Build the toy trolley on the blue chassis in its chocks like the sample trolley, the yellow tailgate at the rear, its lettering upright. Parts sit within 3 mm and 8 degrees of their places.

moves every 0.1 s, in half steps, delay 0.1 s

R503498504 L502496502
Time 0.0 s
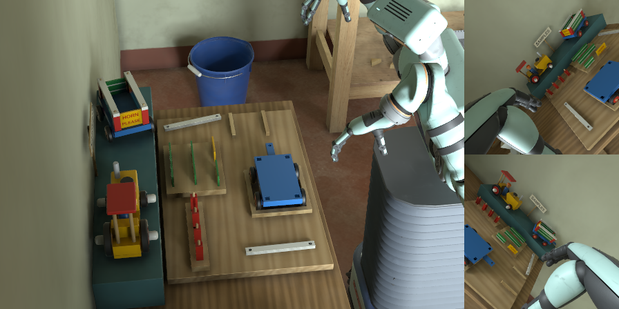C542 R552748638500600500400500490081t513490603i518589604m503590605e570736708 L562765540500600500600500510081t513510603i518411604m503410605e624774510

B501504500
B503514499
B507527499
L502502489 B510539499
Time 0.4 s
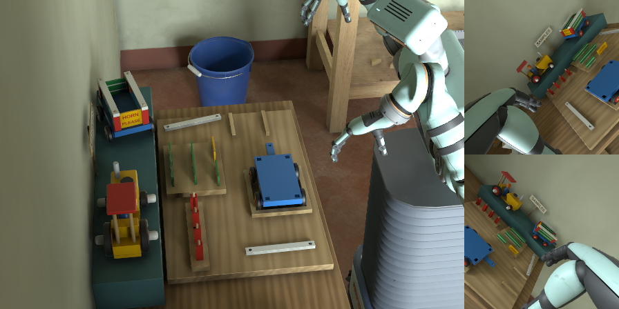C542 R552748636500600499400500490081t513490603i518589604m503590605e569736705 L562764538500600499600500509081t513510603i518411604m503410605e624774507

R499498484 B512548498
B514554498
B515558498
B515557498
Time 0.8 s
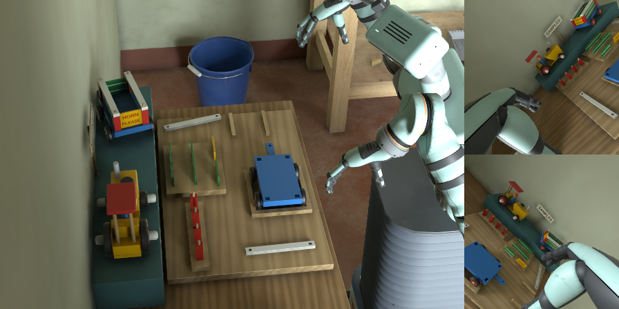C542 R548748612500600500400500491081t513490603i518589604m503590605e566736685 L557765514500600500600500509081t513510603i518411604m503410605e620774487

B514553498
B512546498
B509537498
B506526499
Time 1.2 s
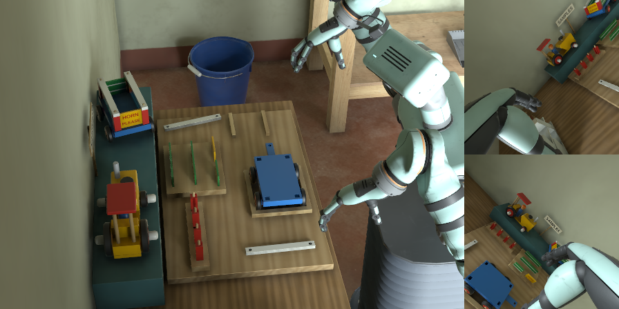C542 R544748589500600501400500492081t513490603i518589604m503590605e563736662 L553766491500600501600500508081t513510603i518411604m503410605e615774463

B503513500
hold
hold
hold
